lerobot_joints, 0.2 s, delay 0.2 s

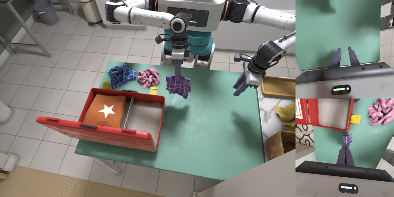R joints 115 12 -90 95 -81 87 -13, 453 25 213, 28 7 -96, -95 -10 -28, 3. L joints 110 68 -95 109 106 -94 -41, 416 304 152, 2 -13 -99, -99 -11 0, 30. Torso joints 285. Base. Camera 979 109 932, -46 -23 -86, -29 95 -9
{"right_j1.pos": 114.5, "right_j2.pos": 12.4, "right_j3.pos": -90.1, "right_j4.pos": 95.2, "right_j5.pos": -81.1, "right_j6.pos": 86.8, "right_j7.pos": -12.8, "right_grip.pos": 2, "left_j1.pos": 109.6, "left_j2.pos": 67.6, "left_j3.pos": -95.2, "left_j4.pos": 109.0, "left_j5.pos": 106.2, "left_j6.pos": -93.9, "left_j7.pos": -41.1, "left_grip.pos": 23, "t1.pos": 285.1, "forward.pos": 0.0, "left.pos": 0.0, "turn_left.pos": 0.0}

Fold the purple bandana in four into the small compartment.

{"right_j1.pos": 114.6, "right_j2.pos": 16.5, "right_j3.pos": -91.0, "right_j4.pos": 94.3, "right_j5.pos": -83.9, "right_j6.pos": 86.6, "right_j7.pos": -18.2, "right_grip.pos": 4, "left_j1.pos": 109.6, "left_j2.pos": 67.5, "left_j3.pos": -95.2, "left_j4.pos": 108.9, "left_j5.pos": 106.2, "left_j6.pos": -93.9, "left_j7.pos": -41.1, "left_grip.pos": 23, "t1.pos": 285.1, "forward.pos": 0.2, "left.pos": -0.1, "turn_left.pos": 0.0}
